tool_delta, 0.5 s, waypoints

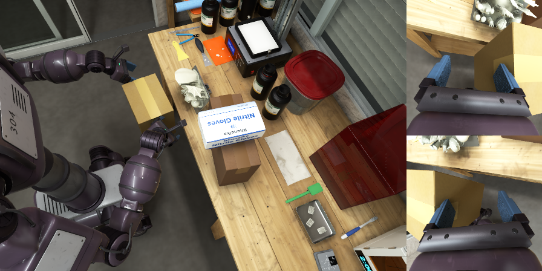R -98 974 457, 21 75 62, 65 37 -67, 88. L -259 965 714, 72 67 16, 32 -13 -94, 88. Camera 1898, 4 91 41, 100 -5 0

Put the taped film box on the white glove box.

R519489460501501502506 L536545487494501501506
